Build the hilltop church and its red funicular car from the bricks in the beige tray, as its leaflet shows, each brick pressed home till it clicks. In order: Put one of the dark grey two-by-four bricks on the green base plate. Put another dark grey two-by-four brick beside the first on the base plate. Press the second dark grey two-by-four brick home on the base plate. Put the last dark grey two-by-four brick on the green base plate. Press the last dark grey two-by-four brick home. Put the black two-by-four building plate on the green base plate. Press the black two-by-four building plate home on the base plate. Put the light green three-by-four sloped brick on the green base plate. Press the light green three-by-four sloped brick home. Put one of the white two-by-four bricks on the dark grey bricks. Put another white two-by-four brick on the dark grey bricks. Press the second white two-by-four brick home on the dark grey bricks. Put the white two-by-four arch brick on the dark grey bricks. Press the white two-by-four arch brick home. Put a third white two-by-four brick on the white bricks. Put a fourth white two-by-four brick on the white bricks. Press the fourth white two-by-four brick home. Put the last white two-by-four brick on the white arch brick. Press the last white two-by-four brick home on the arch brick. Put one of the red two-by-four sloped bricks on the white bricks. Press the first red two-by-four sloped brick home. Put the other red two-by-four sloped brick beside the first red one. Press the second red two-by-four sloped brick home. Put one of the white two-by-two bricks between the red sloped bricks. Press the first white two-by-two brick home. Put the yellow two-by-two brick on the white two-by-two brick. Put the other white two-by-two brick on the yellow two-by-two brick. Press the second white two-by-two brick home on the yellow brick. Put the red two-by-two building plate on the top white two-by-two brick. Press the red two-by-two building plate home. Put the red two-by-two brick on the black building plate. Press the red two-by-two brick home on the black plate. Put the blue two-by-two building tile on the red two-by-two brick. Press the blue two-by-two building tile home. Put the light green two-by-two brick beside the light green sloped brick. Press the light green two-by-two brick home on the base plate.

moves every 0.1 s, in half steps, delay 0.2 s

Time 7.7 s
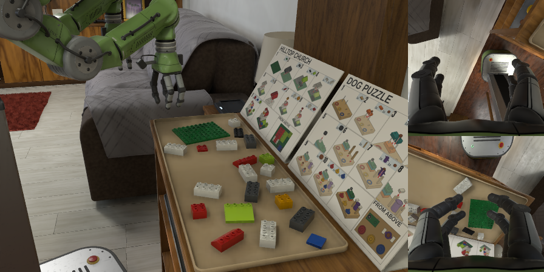C524 R471593521500600500444500583045t518469647i518530647m482530647r482470647e425547461 L416584610500600500556500417126t518574647i518426647m482426647r482574647e374545550

R500508498
R504510496500504500500
R522512484500516500500
R544512472500532500500
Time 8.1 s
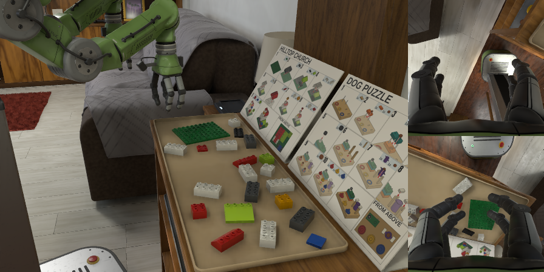C524 R472595521500600500445500583045t518469647i518530647m482530647r482470647e425548461 L416584610500600500556500417126t518574647i518426647m482426647r482574647e374545550

R572514453500552500500
R595514437500568498500
R603516425500576498500
R603520419500580498500
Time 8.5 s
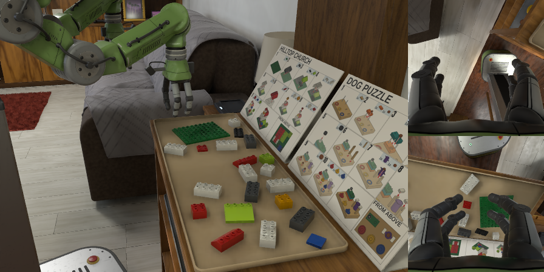C524 R484598513499600500472500596045t518469647i518530647m482530647r482470647e429551463 L416584610500600500556500417126t518574647i518426647m482426647r482574647e374545550

R599522415500582498500e544510508
R595520411498582498500
R589520407498582498500
R587522405500582498500
